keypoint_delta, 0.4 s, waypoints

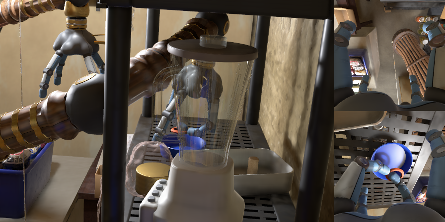R 75 408 1174, -14 99 1, -75 -11 65, 4, tips 0 -12 162, 116 0 177, 0 12 163, -116 0 177. L -253 375 1439, 0 100 0, 67 0 -74, 195, tips 0 110 179, 110 0 179, 0 -110 179, -110 0 179. Camera 462, 2 29 96, 100 -6 0

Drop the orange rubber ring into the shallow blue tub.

R499509503521498485528504481t500505496i500500500m499492495r500500500 L500500500500500500500500500
